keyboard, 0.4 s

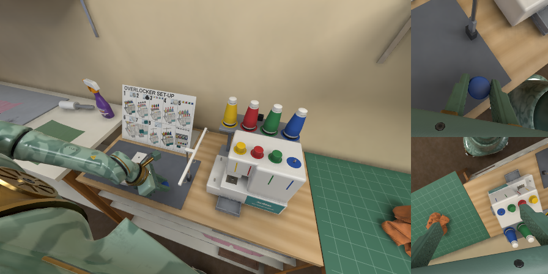R 245 2 86, 0 100 0, -87 0 49, 110. L -156 548 294, 44 87 22, 45 0 -90, 29. Base. Head 30 45. Camera 646, 0 70 71, 100 0 0

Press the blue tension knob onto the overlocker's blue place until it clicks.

L> d16 r85 w33 x29
